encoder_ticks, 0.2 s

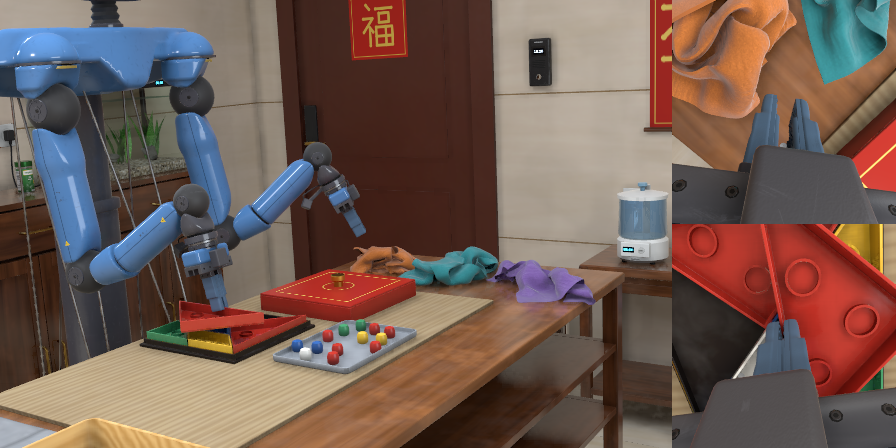R joints -14 1 125 -4 -112 12, 446 -139 906, 25 -1 -97, 0 -100 1, 3. L joints 35 2 130 0 -106 -2, 413 454 952, 35 26 -90, 55 -83 -2, 13. Torso joints 663. Base. Camera 1698 -1468 1386, -57 80 -18, 82 57 -6
1887,2058,3473,2000,770,2184,3,2452,2075,3525,2045,839,2022,13,663,0,0,2048

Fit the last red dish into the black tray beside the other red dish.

1791,2083,3442,1983,772,2274,0,2452,2075,3526,2046,839,2021,13,664,0,0,2048
